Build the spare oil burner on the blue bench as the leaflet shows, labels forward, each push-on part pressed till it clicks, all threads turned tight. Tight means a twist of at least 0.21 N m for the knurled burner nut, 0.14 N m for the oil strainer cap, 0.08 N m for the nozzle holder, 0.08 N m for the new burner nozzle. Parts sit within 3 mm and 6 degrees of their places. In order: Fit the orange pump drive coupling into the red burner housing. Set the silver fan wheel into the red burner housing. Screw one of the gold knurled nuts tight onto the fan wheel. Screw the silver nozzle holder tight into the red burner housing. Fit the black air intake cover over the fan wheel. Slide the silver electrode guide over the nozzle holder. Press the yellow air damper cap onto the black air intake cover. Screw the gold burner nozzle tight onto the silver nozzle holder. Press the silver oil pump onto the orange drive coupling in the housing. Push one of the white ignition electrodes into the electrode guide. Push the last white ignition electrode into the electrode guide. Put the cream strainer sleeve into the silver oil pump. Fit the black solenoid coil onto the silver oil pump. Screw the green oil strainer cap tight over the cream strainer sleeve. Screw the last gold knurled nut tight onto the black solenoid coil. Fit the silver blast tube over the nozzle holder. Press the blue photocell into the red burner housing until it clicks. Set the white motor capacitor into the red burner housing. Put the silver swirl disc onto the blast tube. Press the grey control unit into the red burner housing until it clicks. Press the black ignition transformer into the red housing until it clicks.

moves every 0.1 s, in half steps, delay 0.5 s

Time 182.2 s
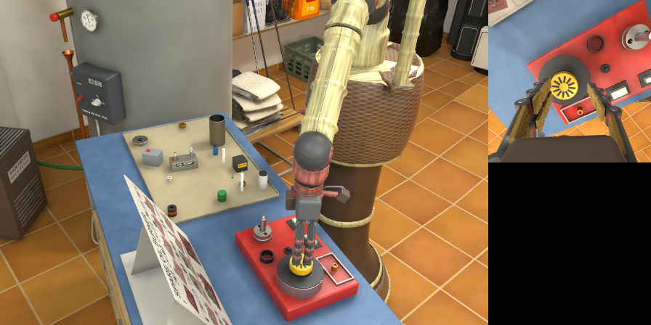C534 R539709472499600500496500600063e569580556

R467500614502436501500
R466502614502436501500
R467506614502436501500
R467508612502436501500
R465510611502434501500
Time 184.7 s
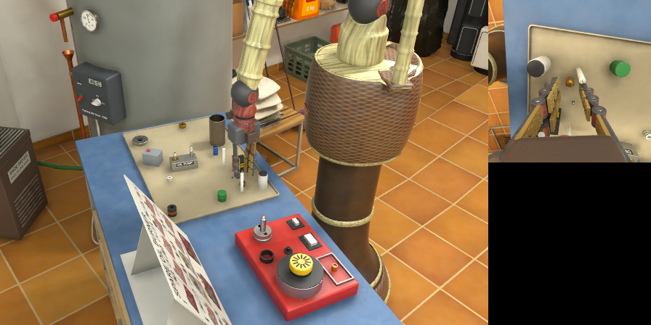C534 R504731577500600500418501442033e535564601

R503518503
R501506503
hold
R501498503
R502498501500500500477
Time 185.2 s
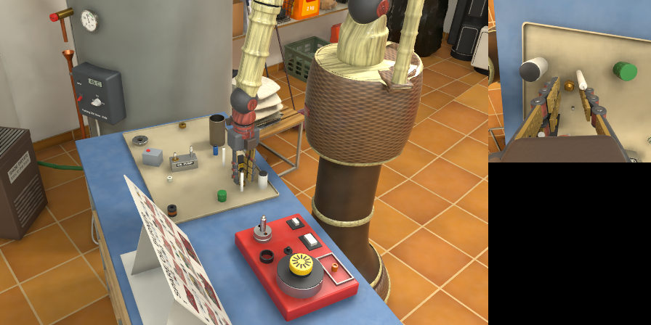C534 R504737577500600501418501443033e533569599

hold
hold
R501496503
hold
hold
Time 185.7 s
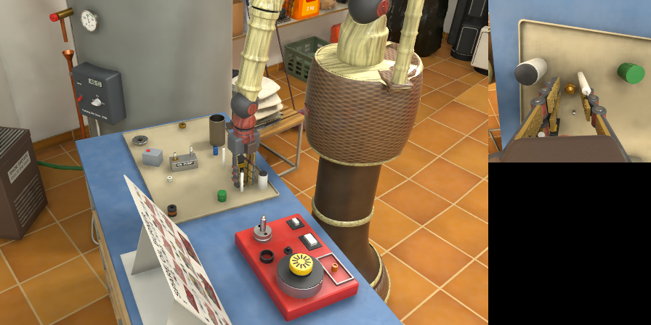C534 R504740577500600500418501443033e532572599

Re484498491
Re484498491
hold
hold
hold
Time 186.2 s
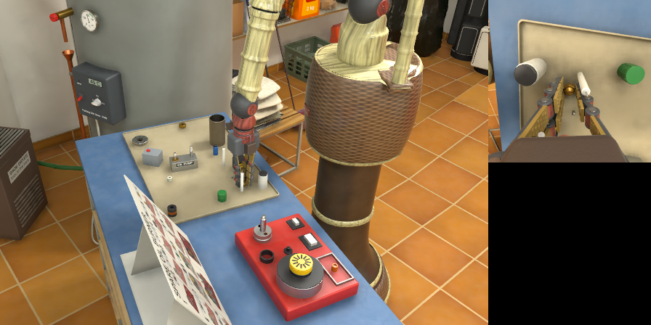C534 R504740577500600501418501443019e532572598

hold
R501474503
R501448503
R502416501
R504400502
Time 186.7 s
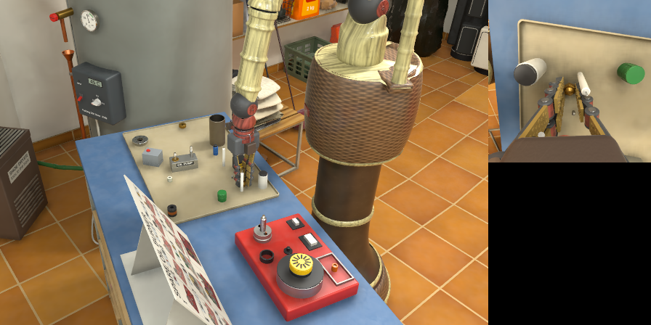C534 R504740577501600501418501443018e531571598

R503400499500494500500
R505412493500488500500
R505428483500476500500
R504438469501468498500
R508450460501462498500
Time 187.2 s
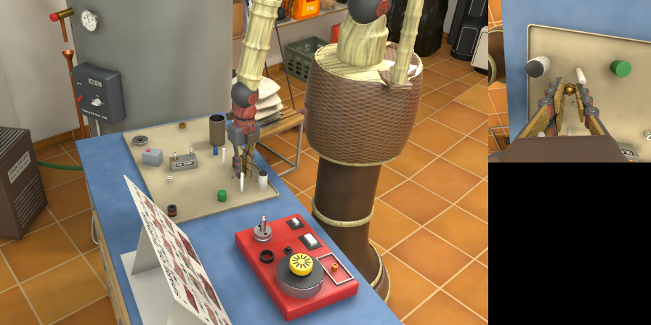C534 R504729577500600500418500443018e534564600

R512456453500462500500
R514462447500460500500
R515466445500460500500
R513472445500460500500
R512476442500462500500
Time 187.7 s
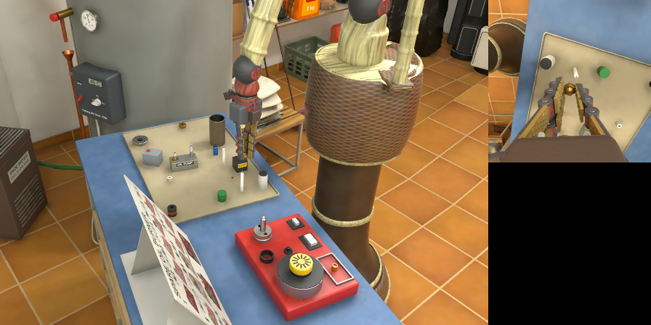C534 R505710573500600500430500429018e543548604

R512480442500462500500
R513482438498462499500
R515488439498460499500
R514490441498460499500
R515490439500460500500
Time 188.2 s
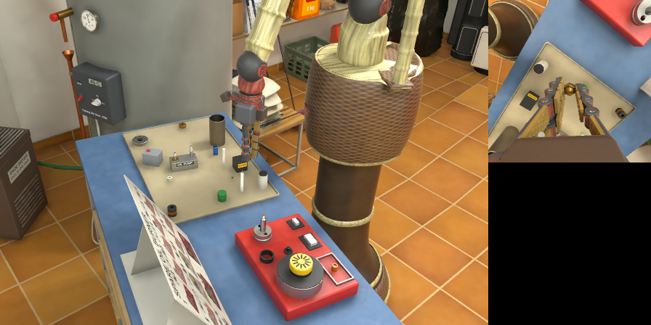C534 R508702559500600501459501409018e549545600

R515492439500462500500
R513496438498462499500
R513498438498462499500
R513498438498460499500
R515500439498460499500
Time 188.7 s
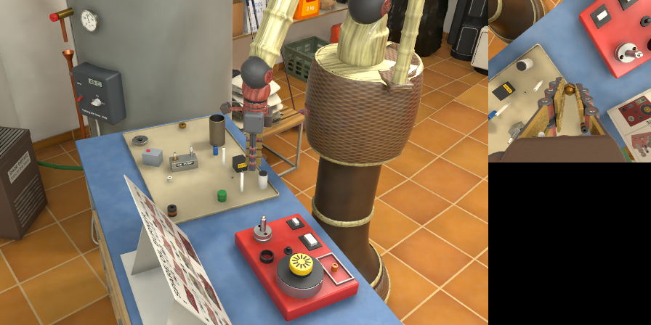C534 R511699542500600501492501400018e553546593

R514504441498462499500
R514506441497462501500
R514508443499462502500
R513512445499464502500
R512516451500472500500
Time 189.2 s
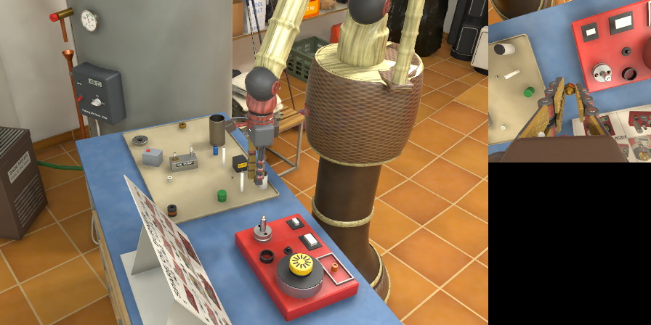C534 R514699526500600501527501404018e555551585

R510522461498480499500
R508528477498488499500
R503530493
R501518503
hold
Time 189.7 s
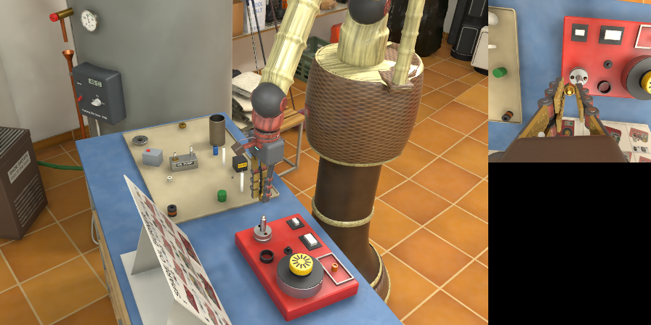C534 R518702510499600501557502418018e557558576

hold
hold
R504502502
R502510501
R501514503
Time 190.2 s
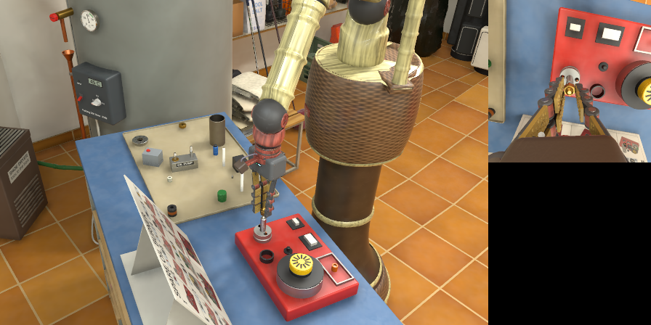C534 R518709506500600501563501422018e556565571

R501510503
R501504503
hold
hold
R501500503500546500500
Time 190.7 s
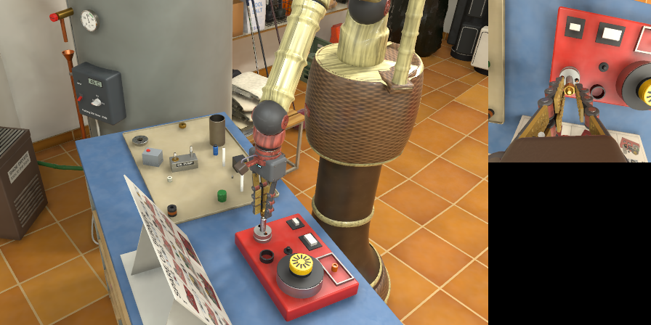C534 R519711506500600501563501422018e556566571

R501500503500592500500
R501500503500616500500
R503498503500616500500
R503498503500618500500
R502498505500618500500
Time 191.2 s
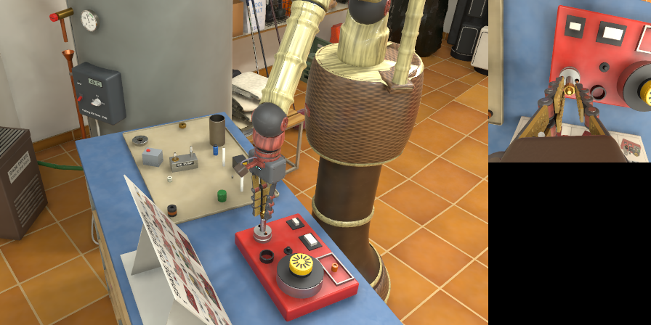C534 R518712506500600501561501421018e556568570

R502498505500616500500
R502498505500616500500
R502498505500616500500
R502498505500616500500
R502498505500616500500
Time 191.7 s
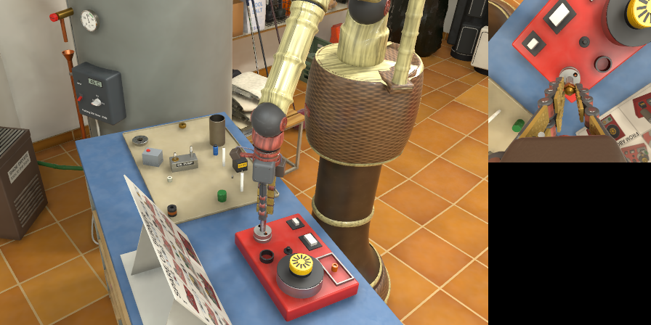C534 R518712506501600501467501406018e555568570

R502498505500616500500
R502498505500616500500
R502498505500616500500
R503498503500616500500
R503498503500618500500
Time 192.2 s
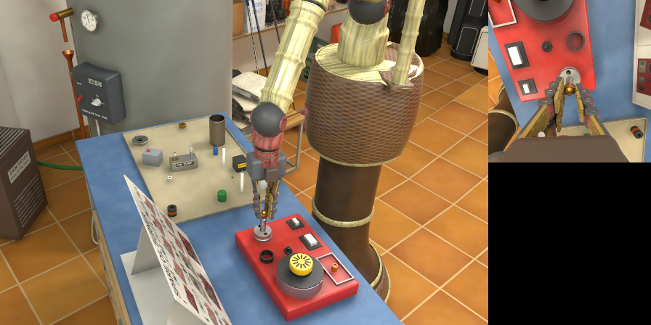C534 R518712506501600500402501479018e555567571

R503498503500616500500
R503498503500616500500
R503498503500616500500
R503498503500616500500
R503498503500616500500
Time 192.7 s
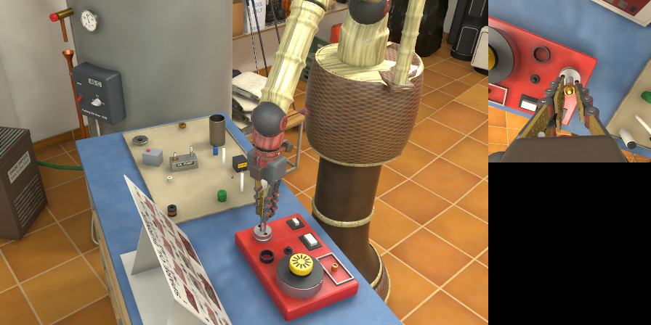C534 R518712506500600500431500572018e555567571

R503498503500616500500
R503498503500616500500
R503498503500616500500
R503498503500616500500
R503498503500616500500
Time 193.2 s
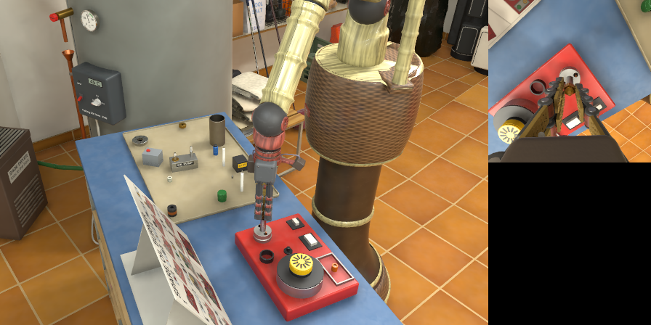C534 R519712506500600500526500597018e556567571

R503498503500616500500
R503498503500608500500
R503498503500570500500
R503498503500528500500
R503498503500506500500
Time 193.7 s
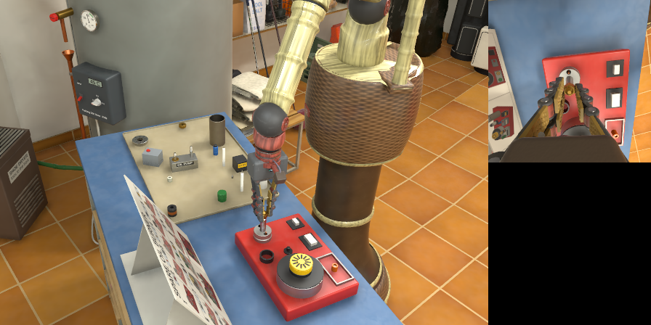C534 R519712506499600500596500529018e556567571

hold
hold
R503498503500498500510
hold
hold
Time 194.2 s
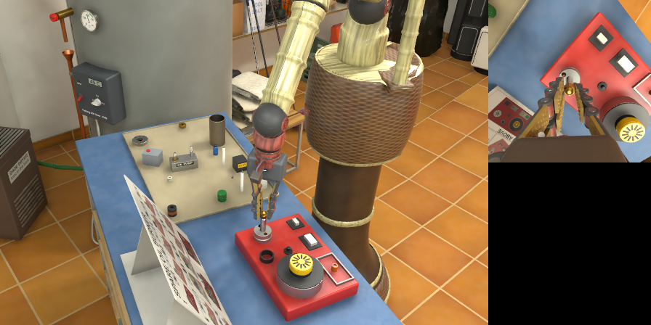C534 R519712506500600501595501467018e556568571

hold
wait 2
R501494503500492500500
R501494503500454500500
R501494503500412500500
R501494503498388499500
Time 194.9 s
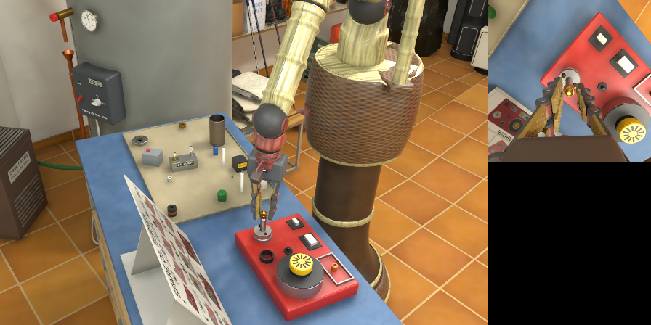C534 R519712506500600501595501467027e556568571

R503496503498382499500
R503496503500382500500
R503496503500382500500
R501494503500382500500
R500496504500382500500
